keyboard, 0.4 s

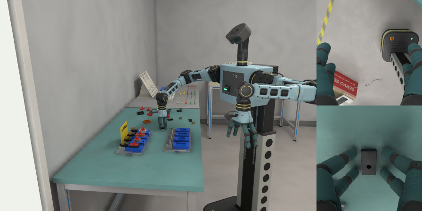R 16 605 1719, 0 100 0, -8 0 100, 35, tips 19 -25 131, 19 26 131, -19 26 131, -19 -26 131. L 353 422 1007, 0 100 0, -37 0 93, 112, tips 19 66 131, 19 -66 131, -19 -66 131, -19 66 131. Base. Camera 621, -1 25 97, 100 3 0

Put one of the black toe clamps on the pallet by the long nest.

R> x29 thumb 0 12 0 index 0 -11 0 middle 0 -13 0 ring 0 12 0
